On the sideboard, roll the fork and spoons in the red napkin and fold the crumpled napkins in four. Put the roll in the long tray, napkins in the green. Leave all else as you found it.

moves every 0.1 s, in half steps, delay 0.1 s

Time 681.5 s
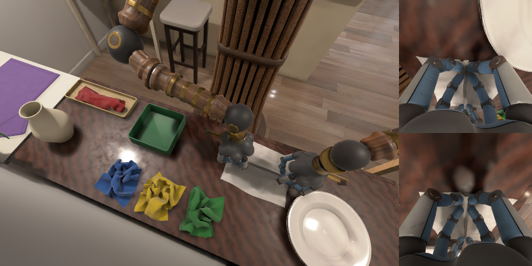C561 R544682322515599494591489539019t500480673i519501674m500519674r481500674e449597384 L593682301485599505538511408021t500519673i520500674m500479674r480500674e687556325

Rt500498502m500498500 L501504504t500502502r501500500
Rt500498502i499500500r502500500 Lr501500500
Rt500499502i499500500m500498499 Lt500502502i499500500m500501500r502500500
Ri498500500r502500499 Lm500501500
Lt500501502i499500500
Rt500499502m500499500 Li499500500m500502500
Ri499500500r501500500 Li498500500r501500499
Ri499500500m500498500 Lt500501501
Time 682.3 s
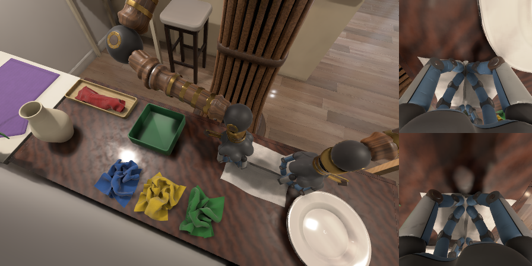C561 R544682322514599494591489539013t500483674i516500674m500516673r484500673e448597384 L594682301485599505538511408016t500517674i518500674m500482674r483500674e688556325

Ri498500500r502500500 Lr502500499
Rt500499502m500498500 Lm500501499r501500500
Rt500500501i497500499m500497499r503500499 Lt500500501i498500499m500502498r502500499
Rt500501500i496500498m500496498r504500498 Lt500499501i497500499m500503498r503500499
Rt500501500i495500498m500496498r504500498 Li497500499m500503499
R499504504 L499504504t500500501i497500499r503500499
R499504504 Lt500500501m500502500
Rm500497499r503500499 Lt500500501i497501499r502500500
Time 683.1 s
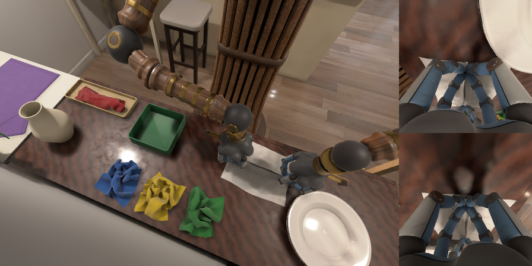C561 R544682322514599494591489539007t500485673i513501674m500512673r488500673e448597384 L594682301485599505538511408008t500514673i514499673m500487673r487500672e688556325

Rt500500501 L499504506m500502500
R499504504 Lt500500501i497501499
Rt500501501 L501506504t500499501i496501499m500503499r502500499
Ri495499498m500496499 Lr503500499
Rt500501500
Rr504501499 L499506506t500499500i495502498m500504499
Rt500501500i494499497m500495498 Lr503499499
hold
Rt500502500 Lt500498500m500504498r504499499
Rm500495497r504501498 Lr504499498
hold
Ri493498497 Li494502498
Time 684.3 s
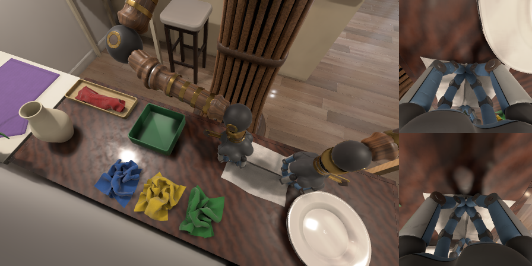C561 R544681322514599494591489539005t500487674i513502675m500511674r489500674e448597384 L594682301485599505538510408006t500513674i513498675m500488674r489500673e688556325

Rr505501498
hold
Rt500502499m500494497 Li494502497m500505498
L499506506t500497499r504500498
hold
R499502506 L499502506m500505497
R499498506 L499498506
R499494504t500503499 L499494504r505500498
R498488502 L499488504i493502496
R498482502i493499496 L499482504
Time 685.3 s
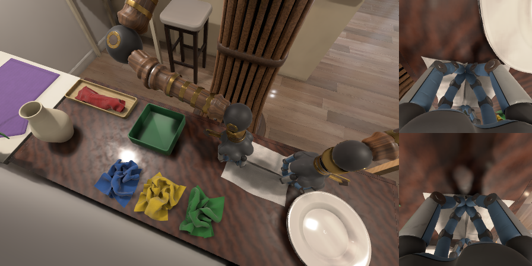C561 R544681322515599495591489539005t500486675i513501675m500511674r490499674e448597384 L594681301485599506538511408005t500513675i513498675m500489674r489500674e688555325

R498480502t500501500i496499498m500497499r502501499 L499480504t500497499i494502497m500504498r504499498
R500478502t500498501i500499500m500501501r498501501 L498480502t500500501i498502499m500500501r500499500
R500478502 L498478502t500502502i501502501m500497502r497499502
R498480502t500499501 L498478502t500501501i500502500m500498501
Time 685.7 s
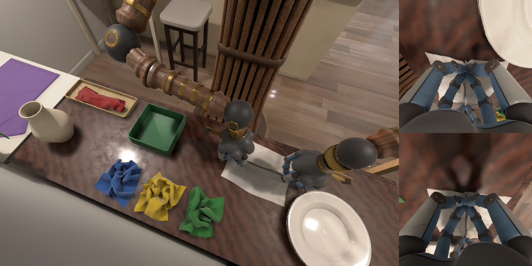C561 R544677322515599494591489539006t500486676i513500675m500512675r489500675e447596384 L594677301485599506538511408006t500513676i513498675m500488675r489500674e689553325

R498480502 L498478502r499500501
R498480502 L498480502t500499500m500501500
R500484502t500502499i498500499m500498499r502500499 L498484502r501500500
R500490502t500499502i503500503m500503503r497500503 L498490502
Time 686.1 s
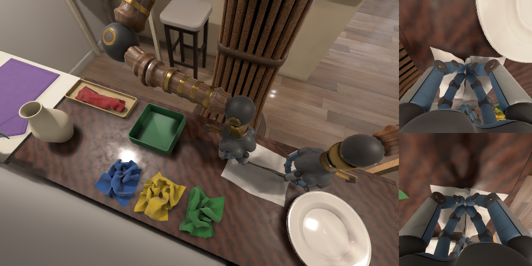C561 R544672322515599495591489539008t500485677i513500675m500513676r487500675e446594383 L594673301485599506538511408009t500515677i513500675m500486676r487500676e690550325

R498494502t500501502i502500503m500501503r498500503 L500494502i499500500
Rt500501502i501500503m500500502r499500503 Lt500499499
Rt500504501i497500501m500496501r502500501
Rt500504500i496500500m500495500r504500500
